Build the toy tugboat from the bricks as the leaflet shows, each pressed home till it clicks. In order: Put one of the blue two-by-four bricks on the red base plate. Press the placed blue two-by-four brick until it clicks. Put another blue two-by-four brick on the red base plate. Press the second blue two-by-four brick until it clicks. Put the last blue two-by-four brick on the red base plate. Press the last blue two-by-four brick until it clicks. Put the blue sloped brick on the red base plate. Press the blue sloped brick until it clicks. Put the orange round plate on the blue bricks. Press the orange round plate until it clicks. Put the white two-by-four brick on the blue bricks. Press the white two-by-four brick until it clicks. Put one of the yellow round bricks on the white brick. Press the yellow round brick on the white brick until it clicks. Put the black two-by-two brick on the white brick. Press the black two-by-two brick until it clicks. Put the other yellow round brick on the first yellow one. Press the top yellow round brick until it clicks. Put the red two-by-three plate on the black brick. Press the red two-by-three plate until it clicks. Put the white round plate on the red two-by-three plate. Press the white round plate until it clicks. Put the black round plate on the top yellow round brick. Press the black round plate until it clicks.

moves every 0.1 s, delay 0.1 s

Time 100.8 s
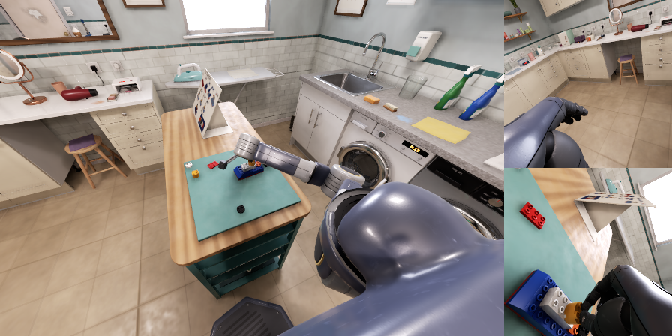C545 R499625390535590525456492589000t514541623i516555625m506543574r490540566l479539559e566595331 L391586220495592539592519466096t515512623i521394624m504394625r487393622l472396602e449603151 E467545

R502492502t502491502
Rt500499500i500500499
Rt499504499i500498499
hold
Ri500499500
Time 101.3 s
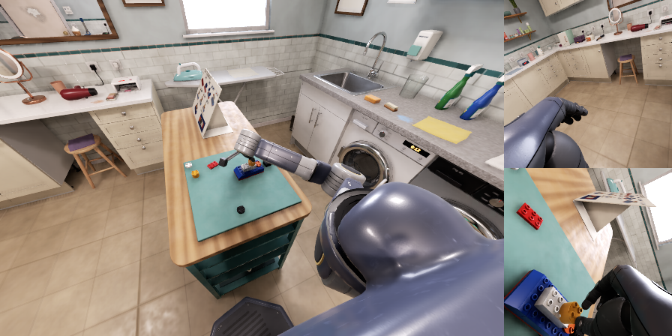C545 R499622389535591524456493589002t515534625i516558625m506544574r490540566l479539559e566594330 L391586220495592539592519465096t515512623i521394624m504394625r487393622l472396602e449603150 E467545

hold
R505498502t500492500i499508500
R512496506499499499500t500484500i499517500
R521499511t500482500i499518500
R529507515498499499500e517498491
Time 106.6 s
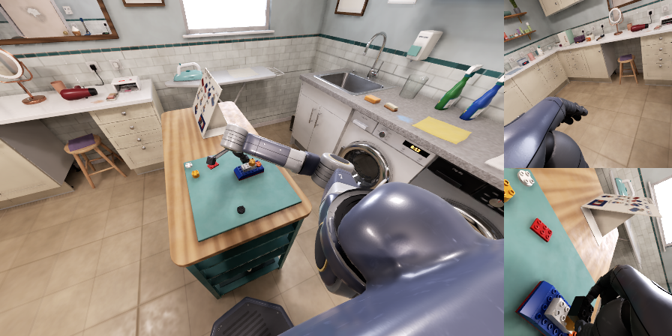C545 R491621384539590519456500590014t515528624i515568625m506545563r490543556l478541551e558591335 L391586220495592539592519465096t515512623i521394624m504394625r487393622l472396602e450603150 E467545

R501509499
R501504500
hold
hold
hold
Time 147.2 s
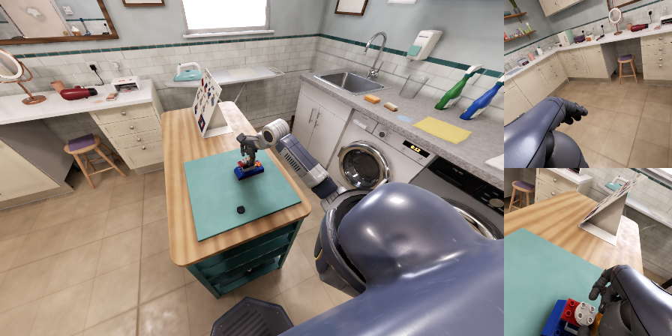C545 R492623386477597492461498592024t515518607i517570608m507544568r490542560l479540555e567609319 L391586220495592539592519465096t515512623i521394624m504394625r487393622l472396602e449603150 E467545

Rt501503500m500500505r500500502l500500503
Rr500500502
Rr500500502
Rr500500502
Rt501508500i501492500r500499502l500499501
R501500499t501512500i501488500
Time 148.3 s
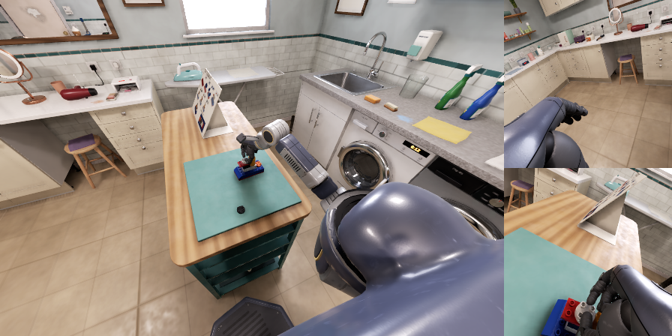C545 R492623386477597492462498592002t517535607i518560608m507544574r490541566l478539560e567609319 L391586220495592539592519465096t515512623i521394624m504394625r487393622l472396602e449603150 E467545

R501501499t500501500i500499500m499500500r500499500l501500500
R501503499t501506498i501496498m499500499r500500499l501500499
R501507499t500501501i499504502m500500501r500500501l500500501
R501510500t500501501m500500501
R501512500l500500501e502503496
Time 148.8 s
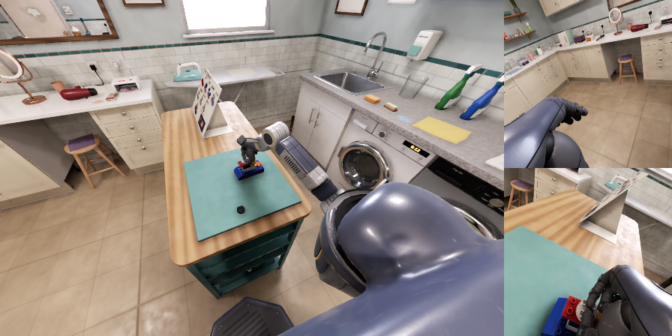C545 R492626386476597493462498592000t518536605i519556606m506544574r490540565l479539559e567611317 L391586220495592539592519466096t515512623i521394624m504394625r487393622l472396602e449603151 E467545

R501512500t499499502i499504502
R501512500t499498503i499505503
R501507500i499505504
R500497500t499497504
R499487501t499496504i498505504
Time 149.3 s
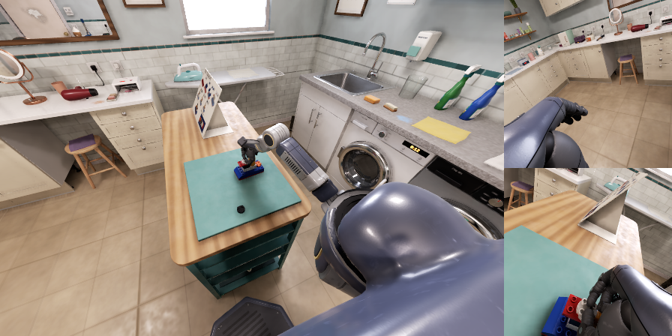C545 R493626386476597493462497592000t518537605i519557606m506544574r490540566l479539560e567610318 L391586220495592539592519466096t515512623i521394624m504394625r487393622l472396602e449603151 E467545

R499478500i499503503
R501479498t500500499i500499499
Ri500497498
R500497499
Ri500498499
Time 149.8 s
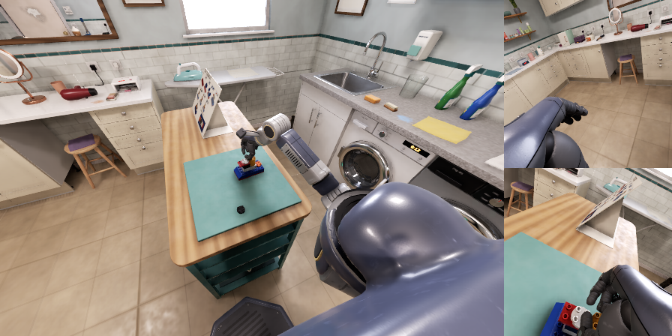C545 R493619386477597492462498592002t517534607i518560608m506544574r490540566l479539560e567607321 L391586220495592539592519465096t515512623i521394624m504394625r487393622l472396602e449603150 E467545

Rt500501500
hold
R500499496500499500500t500495500i499505500
R500499486501495499500t499486500i498513500
R499501477501490498500t499484501i498517500
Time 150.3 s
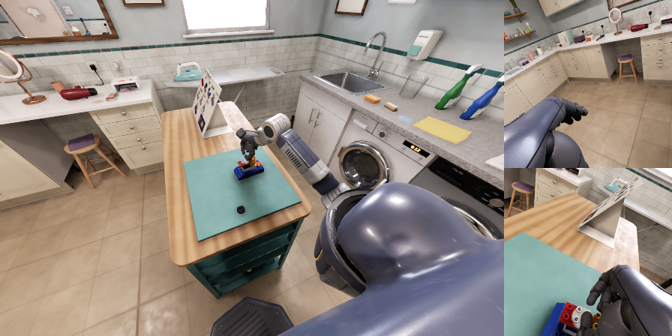C545 R492618385477597492460498592005t517533607i518561608m506544574r490540566l479539560e567607321 L391586220495592539592519465096t515512623i521394624m504394625r487393622l472396602e449603150 E467545

R498503473501483498500t498488501e508502492
R498506472501477497500t498494500e509501493
R498508473502475497500t499497499e507502493
R498510474503474497500
R498511474503474497500t501499499
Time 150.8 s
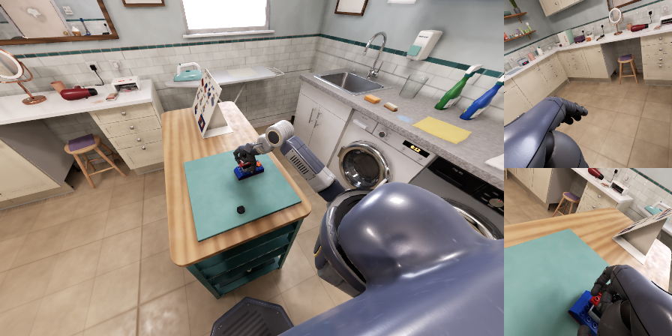C545 R491622370486598488429498570028t515518607i516577608m506544574r490540566l479539560e571609316 L391586220495592539592519466096t515512623i521394624m504394625r487393622l472396602e449603150 E467545

R498511473503474497500t501500500
R499511474503474498500
R498512474503474498500
R498513474504474498500e502501497
R499513474504474499500e503501497
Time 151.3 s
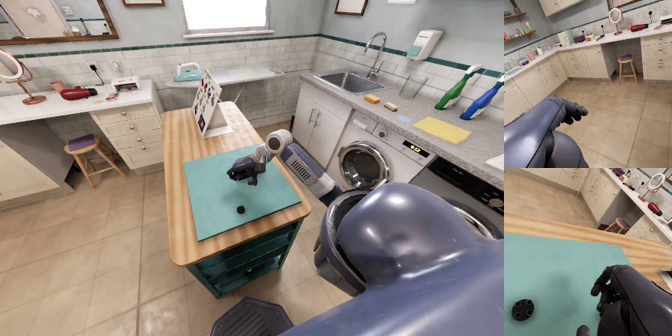C545 R490629356497600491404499527028t516517607i516577608m506544574r490540566l479539560e572611313 L391586220495592539592519465096t515512623i521394624m504394625r487393622l472396602e449603150 E467545

R499513475504474500500
R499514475504474500500
R499514475504475500500
R499514475503477500500
R499514477502483500500
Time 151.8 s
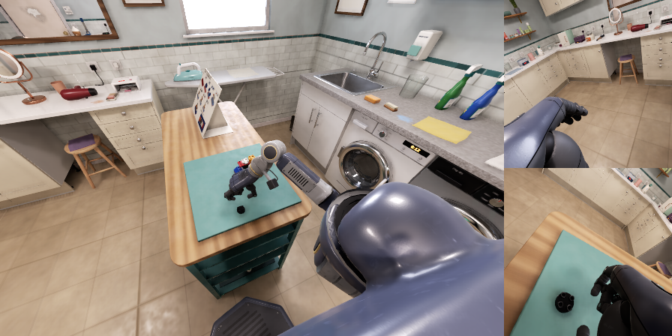C545 R490638341500600499404500474028t516517607i516577608m506544574r490540566l479539560e572613310 L391586220495592539592519466096t515512623i521394624m504394625r487393622l472396602e449603150 E467545

R499512480502489501500
R500507489501495501500
hold
R500500499
hold
R500501500t501505500i501495500
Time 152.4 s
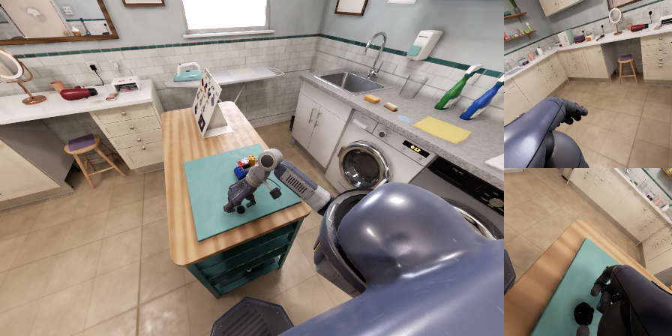C545 R489641336499600500407499464028t516517607i516577608m506544574r490540566l479539560e572615308 L391586220495592539592519466096t515512623i521394624m504394625r487393622l472396602e449603150 E467545

R501507502500499499500e501498501
R501513502i501495500e500499500
R500509502t500502500i500495500
Ri500495500
Rt500501500i500495500
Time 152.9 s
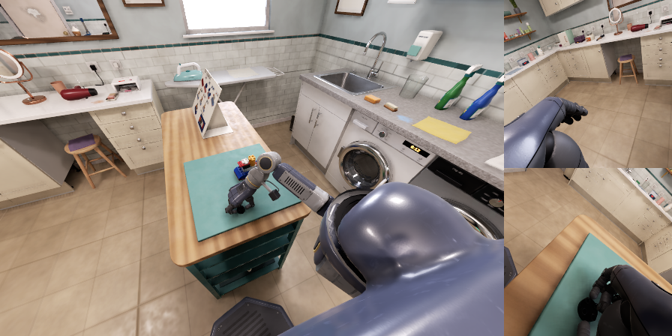C545 R489645337500600500407500463019t517523607i517570608m506544574r490540566l479539560e572615307 L391586220495592539592519466096t515512623i521394624m504394625r487393622l472396602e449603150 E467545

R501500499t501503500i501495500
Rt500504500i500499500
Rt500501499i501498499
Rt500504498i501495497m500500497r500500498l500500498
Rt500506497i501492496r500500497
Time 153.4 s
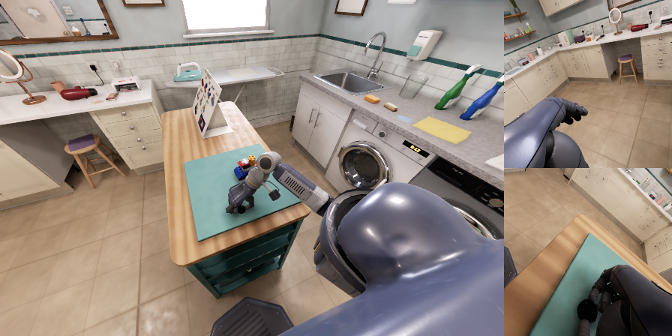C545 R489645337500600500407500463017t517524607i518567608m506544574r490540566l479539560e572615307 L391586220495592539592519466096t515512623i521394624m504394625r487393622l472396602e449603150 E467545

Ri501493497m500500497l501500497
Rt500505498m500500497r500500497
R500498500m500500497r500500497l501501497
R500495499m500500497
R500487499m500500497r500500497l500500498
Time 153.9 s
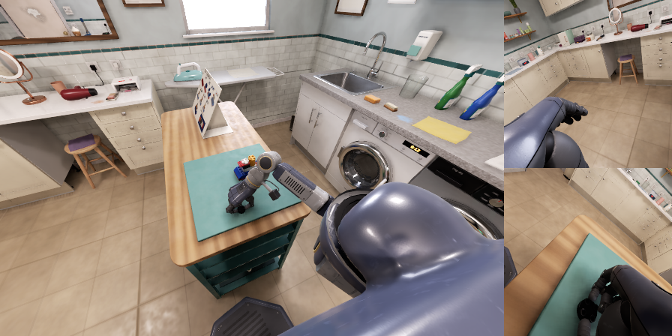C545 R489645337500600500407500463015t517525607i518567608m506544569r490540561l479540555e572615308 L391586220495592539592519466096t515512623i521394624m504394625r487393622l472396602e449603150 E467545

R501480499m500500497l500500498
R501485500m500500497r500501497l500500498
hold
Rm500501497l500501498
Rr499501498
hold
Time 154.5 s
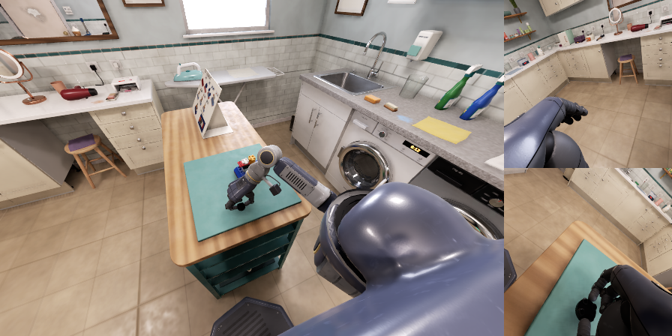C545 R489639337500600500407500463016t517525607i518567608m506545563r491541557l479540552e572613310 L391586220495592539592519466096t515512623i521394624m504394625r487393622l472396602e449603150 E467545

hold
R503494511
R505489525
R507484536499499499500
R509479543498498499500
R509475546498498500500
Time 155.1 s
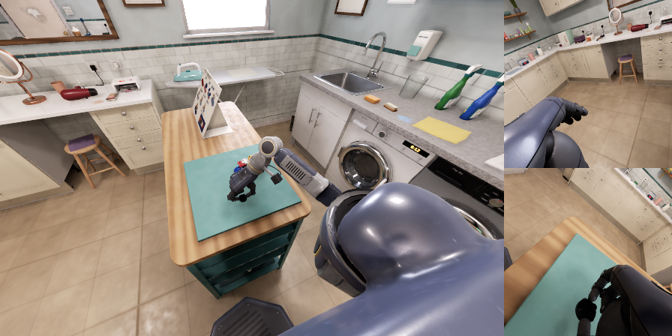C545 R491634347501600499407501463016t517525607i518567608m506545563r490542556l478541551e571608317 L391586220495592539592519466096t515512623i521394624m504394625r487393622l472396602e449603151 E467545

R509474548498498500500e490466531
R510475548498497499500
R510476548498498499500
R509480547498498500500
R509486544499498500500
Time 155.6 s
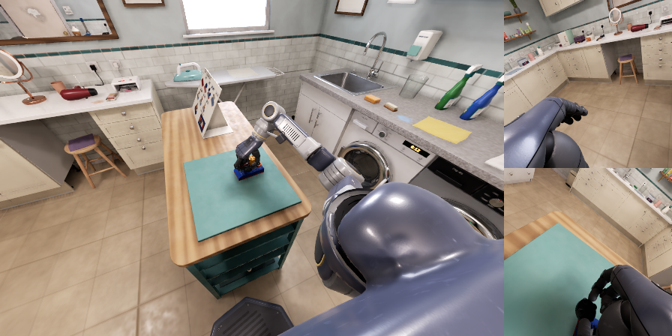C545 R496621374502600494409500459016t517525607i518567608m506545563r490542556l478541551e563590334 L391586220495592539592519466096t515512623i521394624m504394625r487393622l472396602e449603150 E467545

R507497533
R505507521500500499500
R504510509
R502507502
R501504499
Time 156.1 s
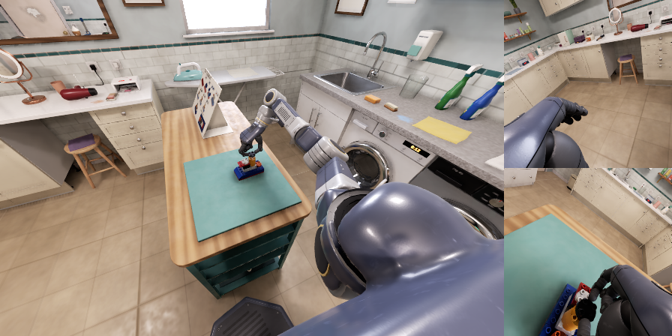C545 R499620389502600492410499457016t517525607i518567608m506545563r490542556l478541551e552580340 L391586219495592539592519465096t515512623i521394624m504394625r487393622l472396602e450603150 E467545

hold
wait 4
R500499499
R499499499
hold
hold
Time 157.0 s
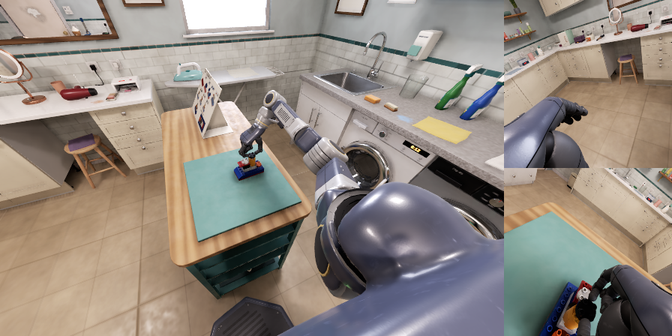C545 R499621390503600493410499457016t517525607i518567608m506545563r490542556l478541551e552580340 L391586219495592539592519465096t515512623i521394624m504394625r487393622l472396602e450603150 E467545

hold
R502500499
R502501499500500501500
R501504499
R501505499
R501504499
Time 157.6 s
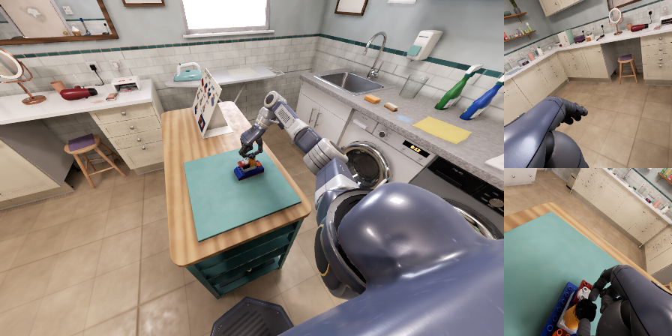C545 R499622390502600493410498457016t517525607i518567608m506545563r490542556l478541551e552581340 L391586219495592539592519465096t515512623i521394624m504394625r487393622l472396602e450603150 E467545

hold
R500500499
hold
Rt500504499i501495499r500501500l500501500
R500499499t500501499i500498499
R501499499t500499500i500501500r500499500l500499500
R501498499t500497500i500502500r500499500l500499500
R501497499t500496501i500504500
